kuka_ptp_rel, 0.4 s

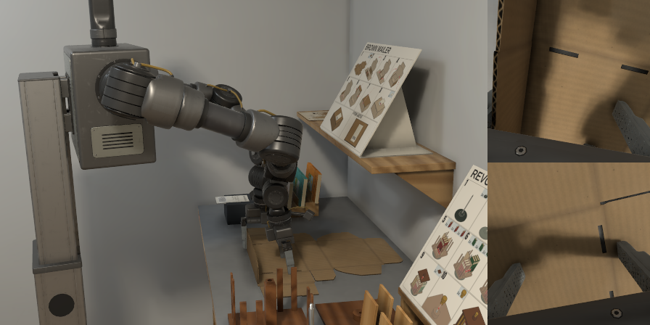R joints 70 2 -114 72 -60 -20 -8, 510 -54 16, 15 -3 -99, -20 -98 0, 109. L joints 74 6 -117 75 -59 -8 59, 492 88 24, -2 1 -100, 98 -20 -2, 110. Torso joints 850. Base. Camera -111 -1597 711, 30 93 -23, 95 -31 -3

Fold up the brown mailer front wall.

R: PTP_REL {A1 -0.05, A2 -0.12, A3 -0.04, A4 -0.61, A5 0.15, A6 0.39, A7 -0.41}
R: GRIP(110.0)
L: PTP_REL {A1 -1.65, A2 -0.62, A3 -0.63, A4 -2.73, A5 1.26, A6 0.14, A7 -1.67}
